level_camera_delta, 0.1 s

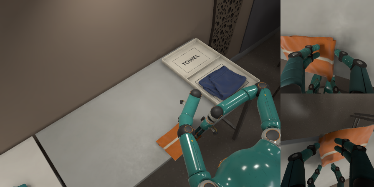R 263 1522 903, -35 94 -2, -72 -28 -64, 37, tips 0 -28 145, 12 27 147, -12 27 146. L 185 1526 1005, -24 96 -16, 76 29 59, 38, tips 0 28 145, 12 -27 147, -12 -27 147. Base. Camera 2367, -6 77 63, 100 7 0

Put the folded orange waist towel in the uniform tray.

R500491500500500498505t500498500i500502500m500502500 L500491501500500499504t500502500i500498500m500498500
